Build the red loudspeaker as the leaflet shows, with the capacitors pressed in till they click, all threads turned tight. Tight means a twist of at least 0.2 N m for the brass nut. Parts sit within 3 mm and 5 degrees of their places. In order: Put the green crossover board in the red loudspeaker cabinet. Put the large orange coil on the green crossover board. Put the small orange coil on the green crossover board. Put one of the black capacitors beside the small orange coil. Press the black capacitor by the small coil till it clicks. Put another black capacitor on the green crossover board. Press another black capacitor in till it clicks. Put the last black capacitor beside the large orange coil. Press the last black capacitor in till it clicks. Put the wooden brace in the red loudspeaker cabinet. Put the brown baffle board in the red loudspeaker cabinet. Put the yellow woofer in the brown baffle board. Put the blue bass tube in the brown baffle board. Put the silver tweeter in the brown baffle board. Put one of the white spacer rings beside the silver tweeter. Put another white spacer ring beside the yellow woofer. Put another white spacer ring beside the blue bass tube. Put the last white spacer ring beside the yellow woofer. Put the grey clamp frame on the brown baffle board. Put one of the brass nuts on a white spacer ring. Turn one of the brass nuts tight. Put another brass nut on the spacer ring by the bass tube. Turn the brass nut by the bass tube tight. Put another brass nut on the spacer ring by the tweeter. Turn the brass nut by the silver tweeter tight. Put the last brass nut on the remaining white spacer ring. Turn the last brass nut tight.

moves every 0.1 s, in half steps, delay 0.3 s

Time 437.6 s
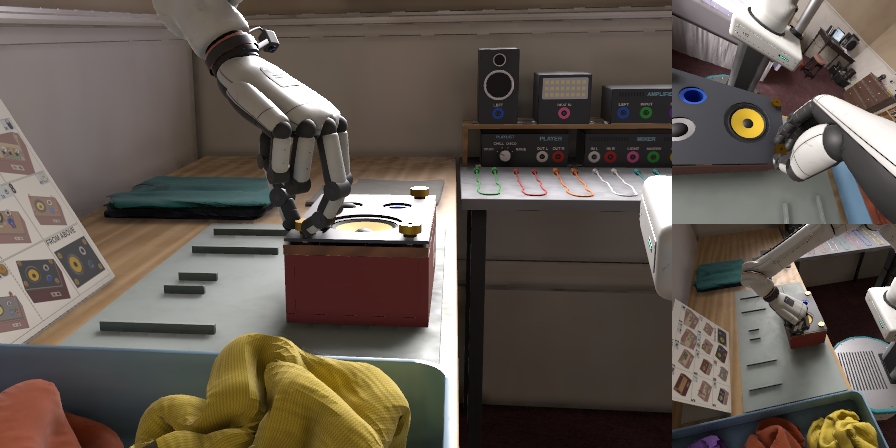C513 R491550489500600501582501442015t521549676i533585678m508584677r485561580l469559573e555443488

R502498501500496500500t500500499i500500499m500499500
R502496501500492500500t500499500i500501500m500501500
R502496501500490503500t500499500i500502500m500502500
R502496501500464503500t500499500i500502500m500502500
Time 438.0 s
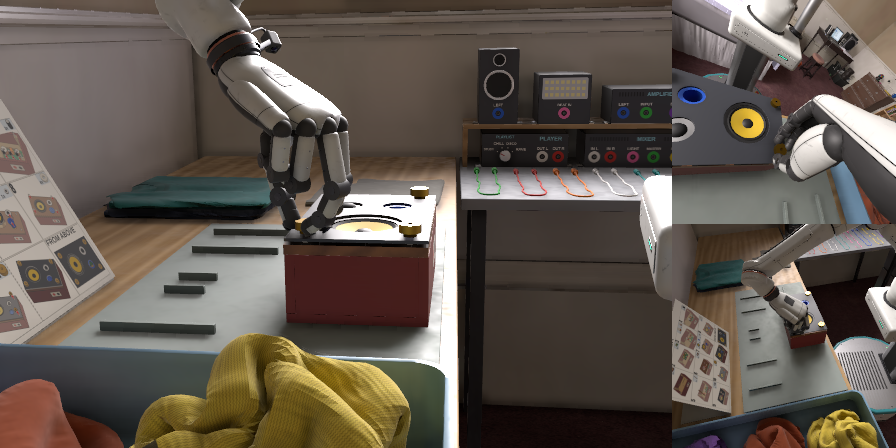C513 R491550489499600500582500443016t521548676i534586678m508585678r485561580l469559573e555443488

R503498500500424500500t500498500i500502500m500502500
R502500497501400498500m500501499
R502500497503394500500
R502498497503394500500r501500500l499500500
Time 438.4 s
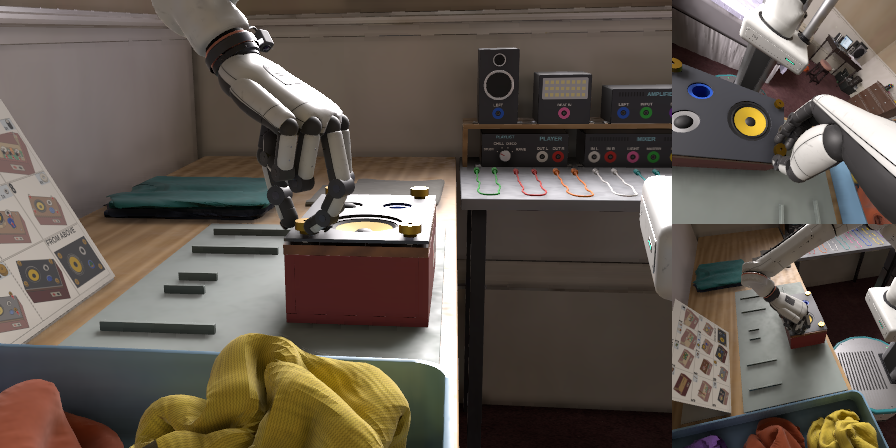C513 R491550489498600499593502462021t521546676i534588678m508588678r485561580l469559573e554444484

R502498497503394500500i500501500m500501500r501499502l499499502
R504498498503394500500t500499500r501497504l500498503
R506496499503396500500r500498506l501498505
R504496501503394500500m501501501r499499506l502499505
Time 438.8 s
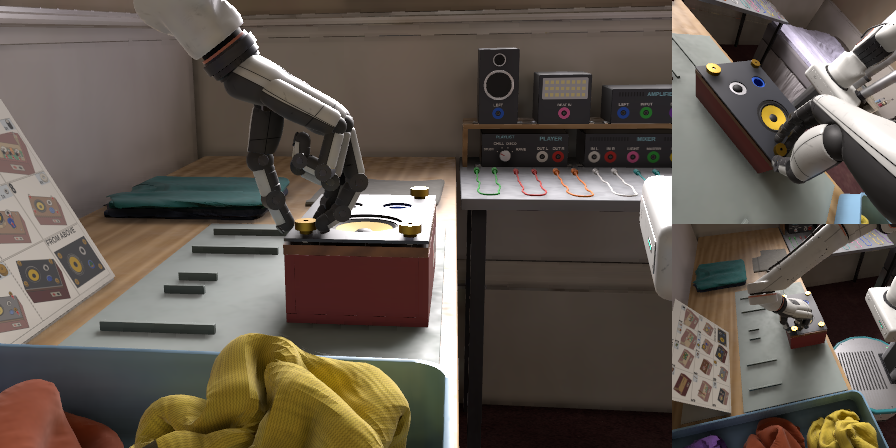C513 R491550488499600498587502550023t521545676i534590678m508589677r486560580l468559573e558438473

R504498501503394502500t501499501r499499506l501499505
R506498499502394501500r500499506l501499506
R506496499502394501500r500499504l501498504
R504496501502396501500t500499500r500500503l501500502
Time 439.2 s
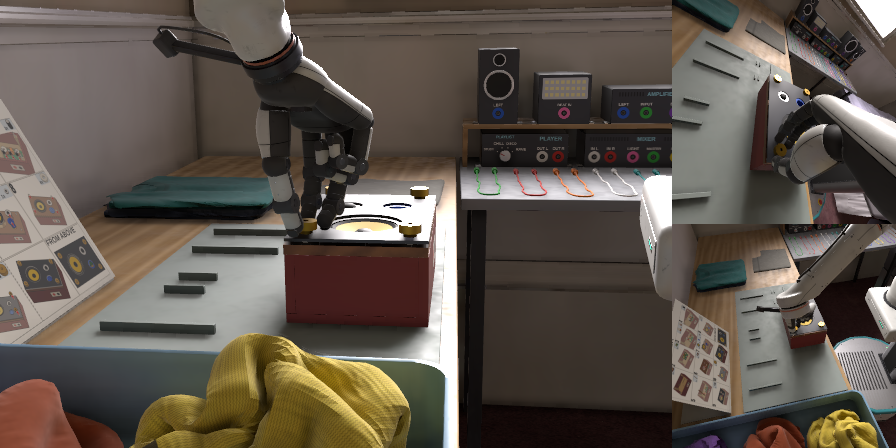C513 R491550488500600499534501594025t521544676i534590678m508590678r486558587l469557579e573426469

R504498501500398503500r500500502l501500502
R506498502499402502500r500500502
R507498500499404502500l500500501
R504496501498418503500
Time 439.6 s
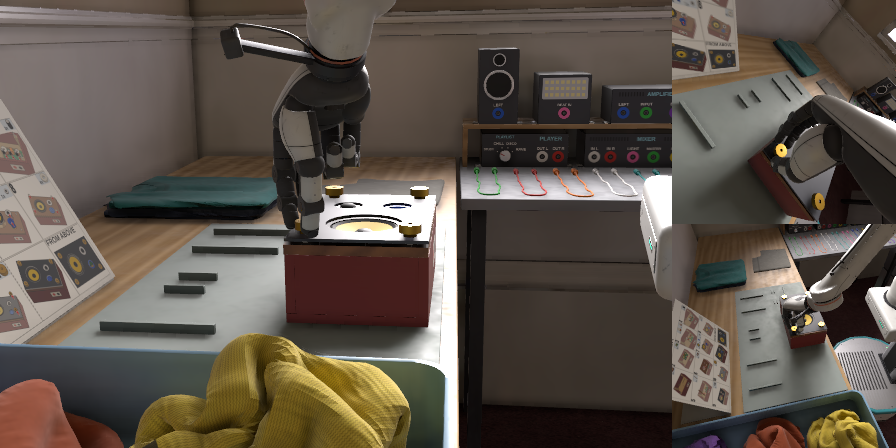C513 R491550488501600500448500586026t521542677i534590678m509590678r486557592l470556584e590417472

R504498501498456503500
Rm500501500
R504498501
hold
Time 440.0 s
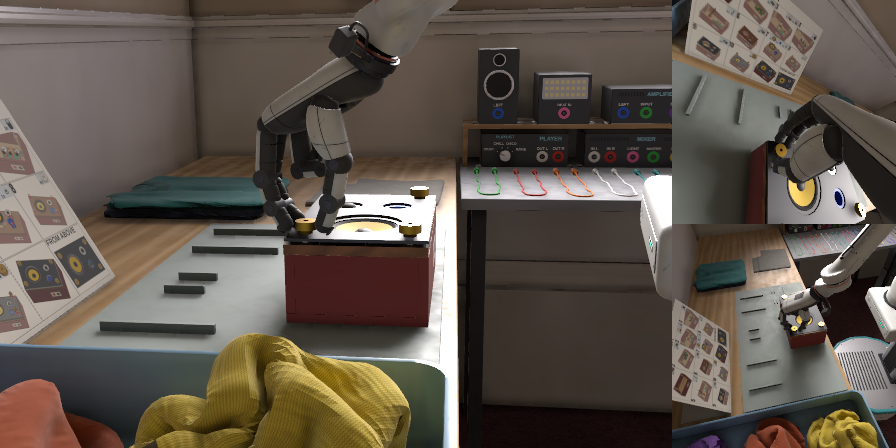C513 R492549488501600500411500546027t521542677i534590678m509590678r486557594l470555585e599413477

R502498501t500504500i500496500m500495500
R500500500500502500500t500505500i500495500
R502502501500504500500t500505500i500495500m500495500
R502500501500504500500t500504499i499498499m500497499
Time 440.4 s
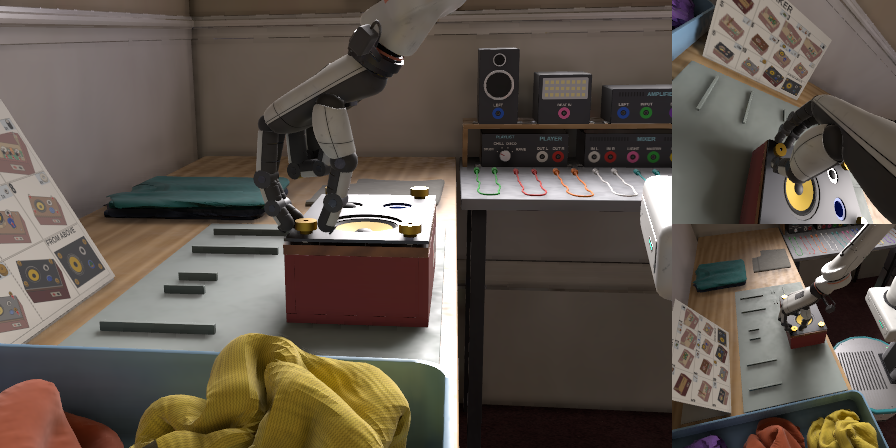C513 R492549488500600500410500544026t521543677i534590678m509590678r486557594l470555585e599413477

R502500501500506500500t501513496i499495498m500494497r500501496l501501497
R502500501500510500500t502517494i498493497m500492495r500500496l501501496
R502498501500522500500t501515495m500493496r500500496
R502498501500552500500t502517495i499491498m499490497r500500496l501501496
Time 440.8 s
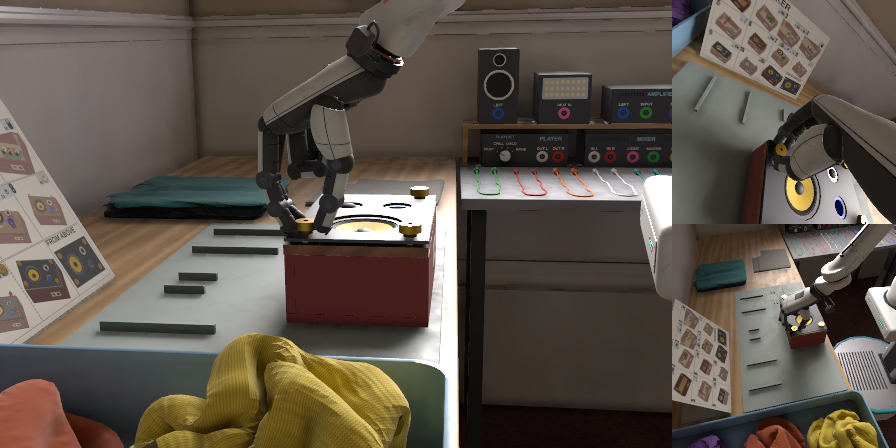C513 R492550488500600500412500547019t521546677i534586678m509587678r486557594l470555585e598413477

R500498500500580500500t502523493i498488497m499488496r500500496
R500498500501594498500t503528490i498486496m499486495r500501496l500501497
R500498500501598498500t503527490m500489495r500501496l500501497
R500500500501602498500t503522492i498490496m500491496r500501496l500501497
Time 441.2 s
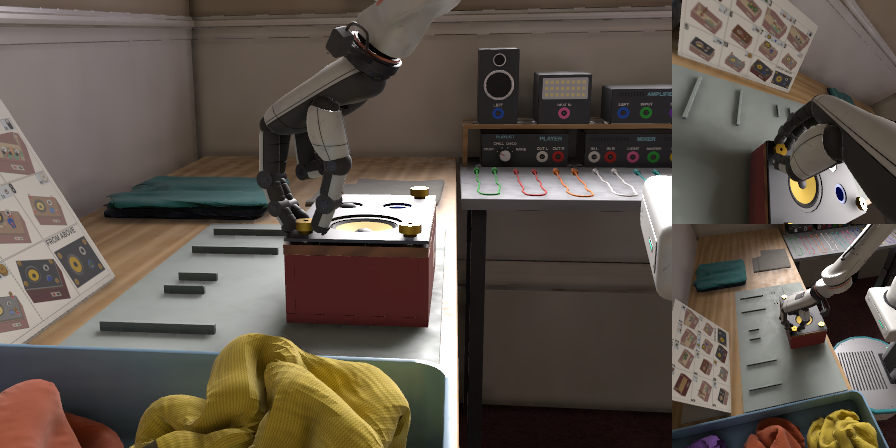C513 R492550488499600499435500576015t521548676i534584678m508584677r486557587l470557579e594415474

R500500500501606498500t503517494i498493497m500494497r500501496l500501497
R500498500500606497500t503514496i498494498m500495498r499501497l500501497
R499498502498604499500t503513496i498494498r499501497
R500500503498604499500t503514496i498493498r499502498l500501498
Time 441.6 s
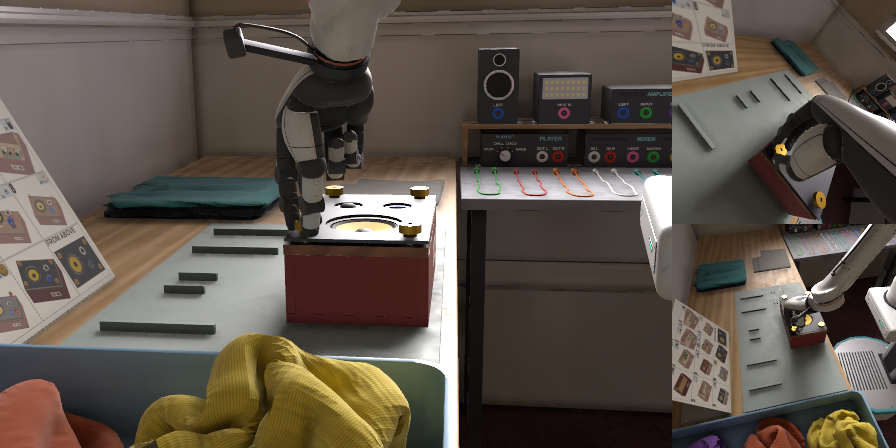C513 R492550488499600500497500600014t520548676i534584678m509584677r486558583l470558575e577423469

R500500503498606499500
R500498503497606498500r500502499
R499498504496606499500
R501500506497606500500
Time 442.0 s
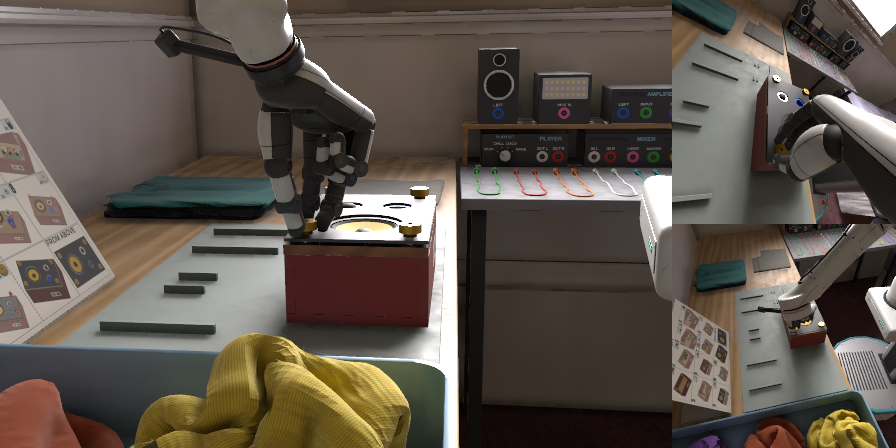C513 R491550488499600501569500572015t521548676i534585678m509585677r486560580l469560572e561436471

R502498504497604500500
R502498504496604502500
R502498504496602502500
R502498504496568502500
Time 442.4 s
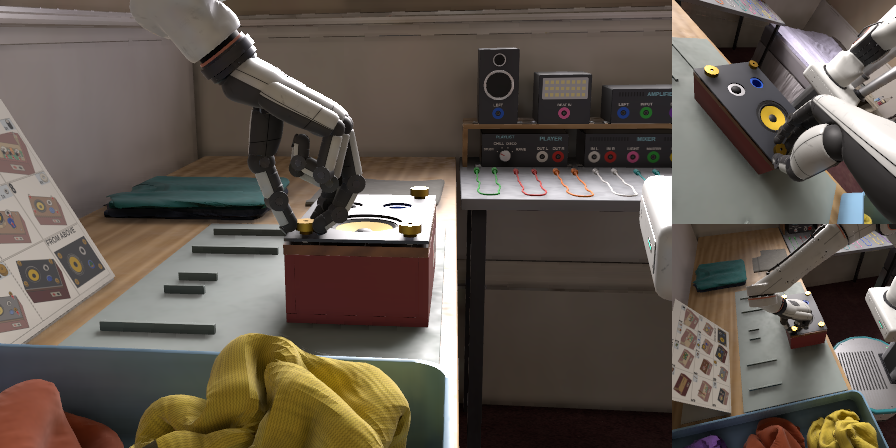C513 R491550488499600501600501499015t521548676i534585678m509585677r486561579l469560572e553444481

R502498504496526502500
hold
R502498501t501509498i499494498m500497499
Rt501507498i499496498
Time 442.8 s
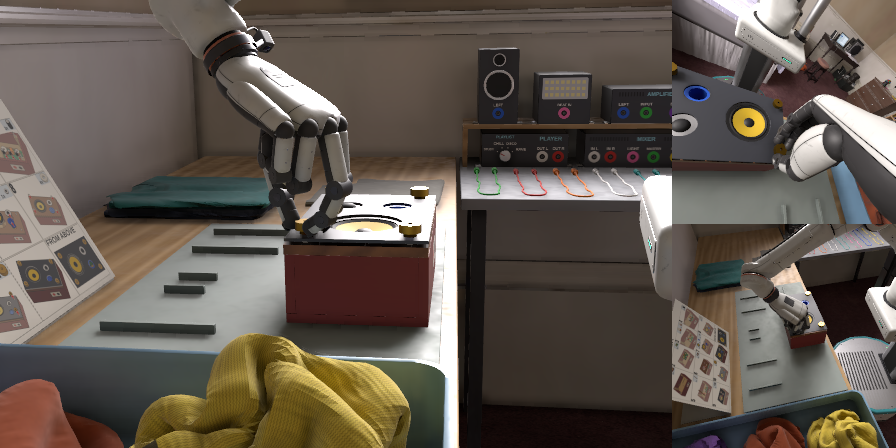C513 R491550489500600500582500442015t521548676i534585678m509585677r486561579l469560572e555443488

Rt500503499i499498499m500499499
R502496501502496501500t500500499i500501500m500500499
R502496501502492501500t500499500m500501500
R502496501500486500500t500499500i500501500m500501500
